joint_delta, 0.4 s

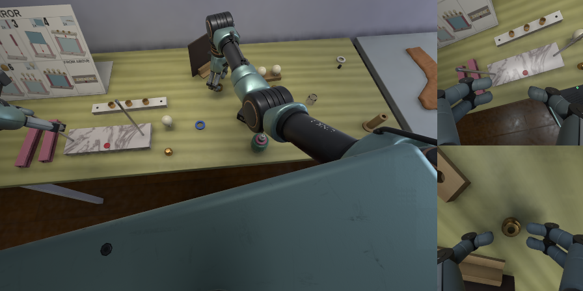R joints 50 -8 46 -5 -97 -133, 650 -161 32, -1 0 -100, -74 67 1, 45, tips 0 -32 130, 12 30 131, -12 30 131. L joints 13 61 132 62 -99 97, 462 341 232, 42 -5 -91, -47 -86 -18, 49, tips 0 34 129, 12 -32 131, -12 -32 131. Torso joints 672. Base. Camera 112 -14 631, 40 -11 -91, -26 -97 0

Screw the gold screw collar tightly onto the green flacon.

R501501444501555504496t500502500i500499500m500499499 L498503501501503501501t500500500i500500501m500500500 B500500500
